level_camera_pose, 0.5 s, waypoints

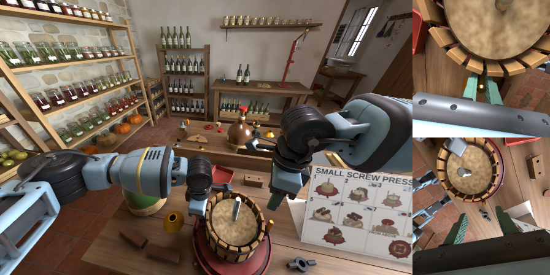R 179 336 218, 0 100 1, 40 -1 92, 56. L -19 494 254, 0 100 1, -19 1 -98, 15. Base. Camera 635, 0 56 83, 100 0 0
R545584305500600501540499592056 L495624314500600501481501402015 B500500500

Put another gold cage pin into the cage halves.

L495625314500600501480501402026
